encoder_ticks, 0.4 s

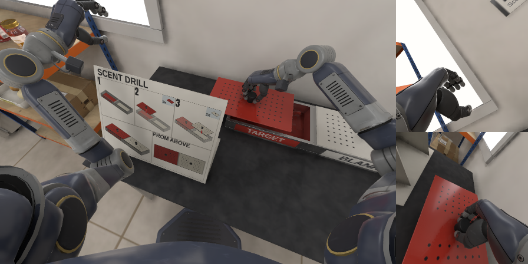R joints 46 73 -74 81 86 -68 -25, 564 -159 114, -1 1 -100, 58 81 1, 19, tips 15 30 124, 21 64 126, 4 63 125, -13 57 122, -28 59 110. L joints 22 41 15 107 52 -70 -32, 578 319 346, 82 -21 -54, -52 14 -84, 46, tips 15 -16 124, 21 -77 126, 4 -77 125, -13 -78 122, -27 -80 109. Torso joints 525. Base. Head 5 57. Camera 104 6 573, 53 5 -84, 9 -100 0
2566,2875,1207,2965,3023,1273,1762,19,15,30,124,21,64,126,4,63,125,-13,57,122,-28,59,110,2302,2511,2215,3260,2642,1246,1679,46,15,-16,124,21,-77,126,4,-77,125,-13,-78,122,-27,-80,109,525,0,0,2048,2105,2701

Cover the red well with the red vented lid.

2680,2862,1227,2954,3074,1215,1635,4,16,45,119,20,53,122,4,57,123,-13,57,122,-27,60,110,2302,2511,2214,3260,2641,1246,1679,46,14,-16,125,21,-77,126,4,-77,125,-13,-78,122,-27,-79,109,525,0,0,2048,2105,2701
